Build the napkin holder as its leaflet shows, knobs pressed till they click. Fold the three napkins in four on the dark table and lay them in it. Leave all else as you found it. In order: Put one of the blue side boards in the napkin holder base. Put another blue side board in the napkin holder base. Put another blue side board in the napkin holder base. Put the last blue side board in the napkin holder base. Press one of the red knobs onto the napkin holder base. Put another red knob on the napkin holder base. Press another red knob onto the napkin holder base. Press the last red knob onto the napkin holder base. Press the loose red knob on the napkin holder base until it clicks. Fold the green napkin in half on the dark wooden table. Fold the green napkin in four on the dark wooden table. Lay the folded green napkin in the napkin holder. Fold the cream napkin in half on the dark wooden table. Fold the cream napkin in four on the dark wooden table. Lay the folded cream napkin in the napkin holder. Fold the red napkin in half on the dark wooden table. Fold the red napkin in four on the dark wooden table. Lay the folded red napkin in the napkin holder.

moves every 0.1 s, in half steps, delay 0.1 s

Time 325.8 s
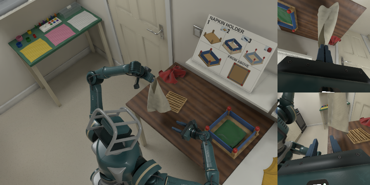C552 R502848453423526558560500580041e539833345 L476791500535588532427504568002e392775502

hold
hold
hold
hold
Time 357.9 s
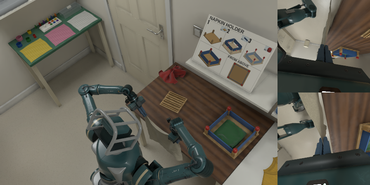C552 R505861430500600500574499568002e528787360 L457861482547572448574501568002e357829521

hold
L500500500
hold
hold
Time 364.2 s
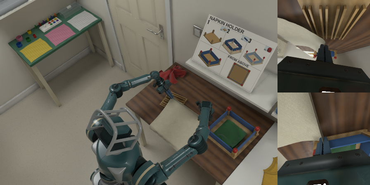C552 R557884476508599507573489567002e530814401 L507879529554570453573489567002e410837523

R526510522509500489500 L522510524511500491500
R526508522509500491500 L522508524509500489500
R526508522509500491500 L524508524509500489500
R526508522509500489500 L522510522509500491500
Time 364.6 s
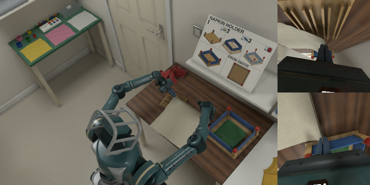C552 R562886481515598514572480566002e530817403 L512881534559569458572479566002e414839521

R524508518507500489500 L518508520507500493500
R519506514505500491500 L516506517507500493500
R515504511506500495500 L511504513
R511502507504500498500 L507502509504500498500
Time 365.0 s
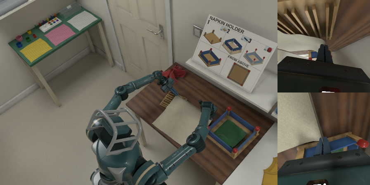C552 R567887485521596519571472565002e529819406 L516883538563568462571471565002e419841519

R506500503502500498500
L500500504
hold
hold
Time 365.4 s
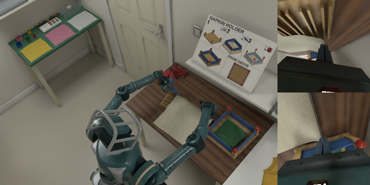C552 R568888486522595521570470565002e529820406 L518883539564567462570469564002e420841518

hold
R500498496 L496496498
R497494494 L494492497
R493488491e503480492 L491488493500498498500
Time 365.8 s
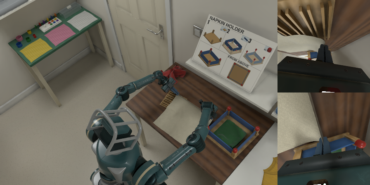C552 R568888486522595521570470565002e529820406 L517883539564568462570469564002e420841518

R489484487e504472483 L487484489
R486478483 L480480484
R484476481 L478476480
R482472480 L478474478
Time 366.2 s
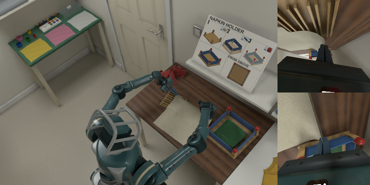C552 R565884483523595521570469565002e530815403 L515879536564567463570469565002e414840521

R480472478500500500500 L476472478500498500500
R478474476502500500500 L474474477
R477478474502498498500e512482461 L473476475502498498500
R477480472502498498500e512484459 L471480473e453482511
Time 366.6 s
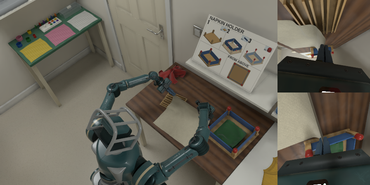C552 R561878479523595522569468565002e531808397 L510874531565567464569468565002e405837524

R475482472502500498500e508480461 L469484469502500498500
R473482473504500496500 L469484469504500496500
R471486471504498496500 L467488469
R471490471504498496500 L467488467504500496500
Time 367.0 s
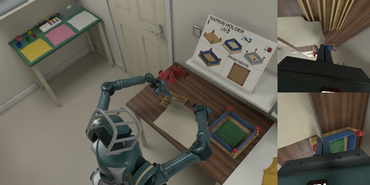C552 R555875473525594524568465564002e533804388 L504871525567566466567465565002e395834526

R471494473504500496500 L469492467504500496500
R471498471504500496500 L467496467504498496500
R473500471506500495500e508502463 L467500467506498495500
R473504473506498495500e510506463 L469506467505500493500
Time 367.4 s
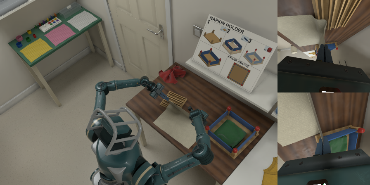C552 R549874466529592527566461564002e533800381 L497869518570565469565461565002e385833526

R473510473505498493500e507502469 L471508469505500493500
R471510475505500493500e507506471 L469510469505500493500
R471512473507500493500e509516469 L469512467507500493500
R475514474507498493500e509514469 L473514469507500493500
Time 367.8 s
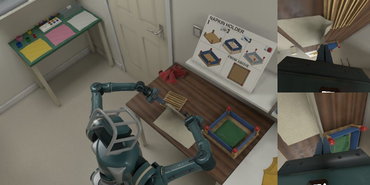C552 R543875461532589531564455562002e535801374 L490871511573563472563455563002e376833526

R476516476505498493500 L475514470505500493500
R478516478505500493500 L475516474505500493500
R480518478505500493500 L476520476505500493500
R480520480506500495500 L478522476506500495500
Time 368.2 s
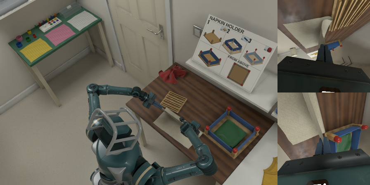C552 R538879456537586536561449560002e537803369 L485875506576560476560449561002e369833524

R482524482504500496500e509522489 L480522478504500496500
R484524481504500496500e511534487 L482522480504500496500
R484524483504500496500e511532487 L482524480506500495500
R482522484506498495500e507524489 L482522480506500495500
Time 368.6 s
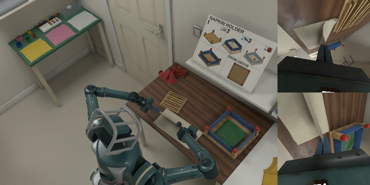C552 R535883452539584538560445559002e538808366 L481879502578559477559445559002e365834523

R482522484506498495500e503514494 L482522482504500496500
R486522483504500496500 L482522482504500496500
R488520485504500496500 L484520485504500496500
R489516489504500496500 L487520487504500496500
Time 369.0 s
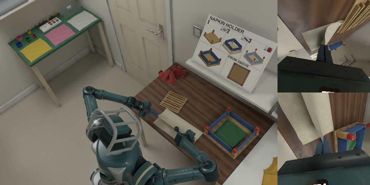C552 R532888448541581542557441557002e539812364 L477884498580557480557441558002e361836522

R489516491 L489520487e494500499
R491514493502500498500 L491516489502500498500e496500498
R493514493 L493514493
R493512493502500498500 L493516493502500498500
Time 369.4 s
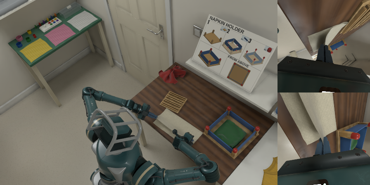C552 R529891446543579543556439556002e540815364 L475888495581556481555439556002e360837521

R493512493e504522496 L493514493
R493512493502500498500e505528491 L493514493502500498500
R493512493502500498500e505526491 L493516493
R493512495 L493516493502498500500
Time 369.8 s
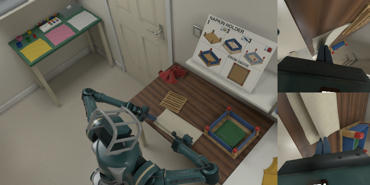C552 R528894445544578544555438555002e541819363 L473892493582555482554437556002e359839521

R495512494502500498500 L493514495504500498500
R495510494 L493512495502500498500
R496508496502500498500 L496510496
R498506496 L498508496
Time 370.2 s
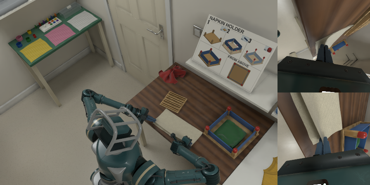C552 R527896443545577545554436555002e541822363 L472895492582554483553436555002e357842520

R498504498 L498506496502500500500
hold
hold
R500500500
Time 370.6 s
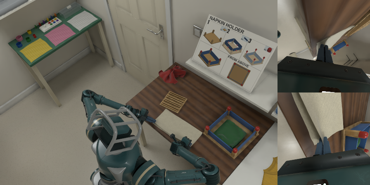C552 R526897443545577545554436554002e541823363 L471896492582554483553436555002e357843520

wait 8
R500500500500500500510 L500500500500500500510
R500500500500500500506 L500500502500500500506
R502498500500500500503 L500500502500500500505
R502498502 L502498502
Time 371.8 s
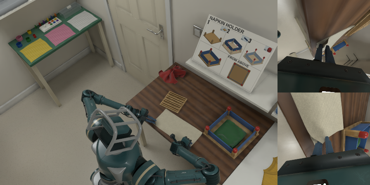C552 R526897443545577545554436554012e541823363 L471896492582554483553436555012e357843520

R502496504500500500509 L502496502500500500511
R502496504 L502496504
R502496502 L502498504
R500496500 L500496502
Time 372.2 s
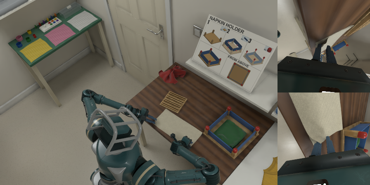C552 R527896444545577545554436555017e541822363 L472895492582554483553436555017e357842520

R498496496 L496494502
R491494491 L488494501
R486492485 L482494500
R482492482 L478492498
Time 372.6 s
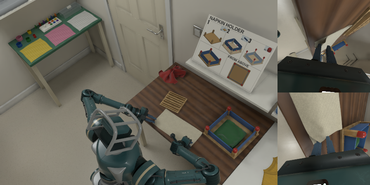C552 R526896443545577545554436555017e541822362 L471894493582554483553436555017e356841519

R482492482 L478492498
R482492482 L478492500
R482492482 L478494500
R486494485 L482496500
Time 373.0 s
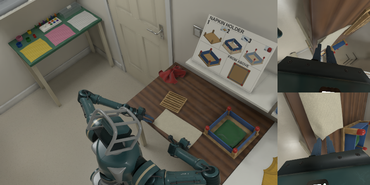C552 R523894439545577545554436554017e541822360 L467893492582554483553435555017e351839517

R491496491 L488496499
R495498494
hold
L500500500
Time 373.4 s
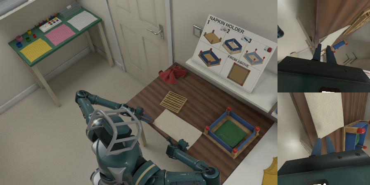C552 R520893436545577545554436555017e541822359 L463892492582554483553435555017e348838516

hold
hold
R498498504500502502503 L496498502
R495494509498506504505 L490494505498502502500
R493488513496510504500e499478532 L483490510499502506500
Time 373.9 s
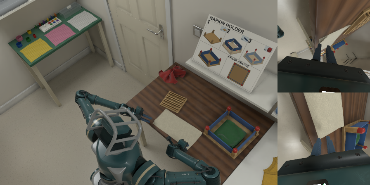C552 R520892437545577545555437554022e541822359 L463891493582554483554436555017e348837516

R490482519495514507503e496474545 L477486514499504508500
R486476525491520511500 L469482515497506510500
R485472530489524515500 L464476520497506512500
R481472534492528517500 L460474522497508512500
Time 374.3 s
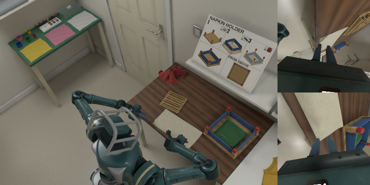C552 R518888441545582535566443550025e540817368 L457888496578559480560440554017e343835513

R480476538492530517503 L460476524497510512503
R478480540494530517500 L465476528499512514500
R476484543496532517500 L467476533501512514500
R474490545498532516500 L470480537504512516500
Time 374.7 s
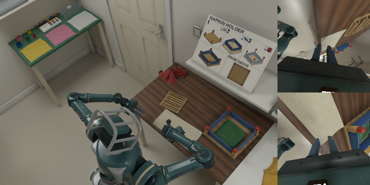C552 R513883449540589521582455536028e538813381 L449882501570566473569447549020e337833508

R475494549498534516503 L470482541506512516500
R475498551500534518500 L472482545506514516500
R475498549502534518500 L472482545508514515503
R475498549502534518500 L472482545508514515500
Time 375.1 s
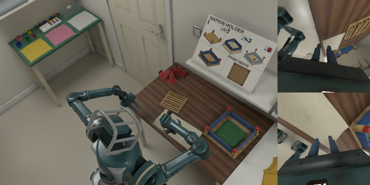C552 R507882460532594510593467514031e534814393 L442878510559575470579454540020e337832508

R475496549500534516503 L472482545508514515500
R475496551500534516500 L475482547508514515500
R473498551502534518500 L474482545506514516500
R473498551502536518500 L472480545506514516500
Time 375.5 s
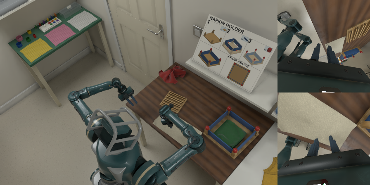C552 R502881470522598503597479489034e530817404 L436874520547582468587461529023e339831510

R473496551500536518500 L472480545508514515503
R473498549500532516500 L474484543507512513500
R475500547501530514500 L476484539505512514500e519490512
R474504545501528510500 L481486532505510512500e517488508
